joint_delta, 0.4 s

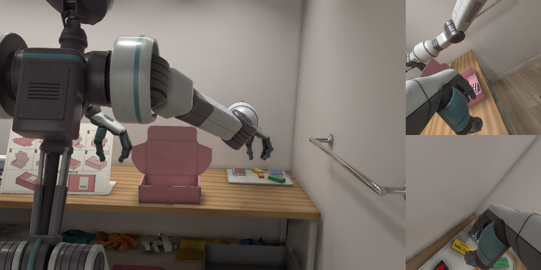R joints 82 37 -37 49 17 -81 69, 910 -632 890, -1 0 -100, 33 -94 -1, 43, tips 22 27 153, 30 90 154, 6 89 154. L joints 96 45 -84 137 72 -58 8, 431 -30 975, 0 1 -100, -11 99 1, 47, tips 21 -24 153, 30 -92 154, 6 -92 154. Torso joints 475. Base. Camera -1030 -377 1329, 98 1 -17, 1 -100 3

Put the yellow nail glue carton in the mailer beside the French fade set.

R500483498454492539496501t500500500m500500500 L500500500499501500499499t500500500i500500500m500500500 B500500500
